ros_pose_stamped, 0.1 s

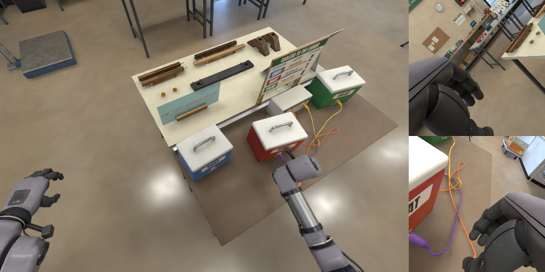R 386 -479 901, 12 1 -99, 5 -100 0, 25, tips 15 27 124, 22 66 125, 5 67 125, -11 40 66, -27 38 59. L 490 394 1075, 38 8 -92, -92 17 -36, 40, tips 15 -19 124, 23 -75 126, 5 -74 125, -13 -75 122, -34 -75 110. Base. Head -15 60. Camera 224 -17 1659, 48 -13 -87, -26 -97 0
right_pose: {position: {x: 0.3862, y: -0.4791, z: 0.9011}, orientation: {x: -0.998, y: -0.026, z: -0.061, w: 0.004}}
right_gripper: {position: 0.0245}
right_thumb: {thumb_x: 0.0149, thumb_y: 0.0270, thumb_z: 0.1241}
right_index: {index_x: 0.0222, index_y: 0.0662, index_z: 0.1251}
right_middle: {middle_x: 0.0050, middle_y: 0.0667, middle_z: 0.1253}
right_ring: {ring_x: -0.0113, ring_y: 0.0397, ring_z: 0.0659}
right_little: {little_x: -0.0271, little_y: 0.0376, little_z: 0.0590}
left_pose: {position: {x: 0.4899, y: 0.3942, z: 1.0751}, orientation: {x: -0.637, y: 0.745, z: -0.094, w: 0.173}}
left_gripper: {position: 0.0402}
left_thumb: {thumb_x: 0.0148, thumb_y: -0.0191, thumb_z: 0.1243}
left_index: {index_x: 0.0230, index_y: -0.0745, index_z: 0.1256}
left_middle: {middle_x: 0.0050, middle_y: -0.0740, middle_z: 0.1253}
left_ring: {ring_x: -0.0132, ring_y: -0.0746, ring_z: 0.1218}
left_little: {little_x: -0.0340, little_y: -0.0752, little_z: 0.1096}
base: {forward: 0.0000, left: 0.0000, turn_left: 0.000}
head: {pan: -0.261, tilt: 1.048}

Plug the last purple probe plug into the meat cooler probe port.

right_pose: {position: {x: 0.4000, y: -0.4777, z: 0.8941}, orientation: {x: -0.998, y: -0.026, z: -0.061, w: 0.003}}
right_thumb: {thumb_x: 0.0149, thumb_y: 0.0266, thumb_z: 0.1244}
right_index: {index_x: 0.0220, index_y: 0.0663, index_z: 0.1251}
right_middle: {middle_x: 0.0050, middle_y: 0.0672, middle_z: 0.1255}
right_ring: {ring_x: -0.0113, ring_y: 0.0397, ring_z: 0.0661}
right_little: {little_x: -0.0273, little_y: 0.0378, little_z: 0.0587}
left_pose: {position: {x: 0.4899, y: 0.3943, z: 1.0751}, orientation: {x: -0.637, y: 0.745, z: -0.094, w: 0.173}}
left_gripper: {position: 0.0403}
left_thumb: {thumb_x: 0.0151, thumb_y: -0.0193, thumb_z: 0.1242}
left_index: {index_x: 0.0232, index_y: -0.0739, index_z: 0.1258}
left_middle: {middle_x: 0.0050, middle_y: -0.0737, middle_z: 0.1248}
left_ring: {ring_x: -0.0136, ring_y: -0.0743, ring_z: 0.1218}
left_little: {little_x: -0.0343, little_y: -0.0754, little_z: 0.1095}
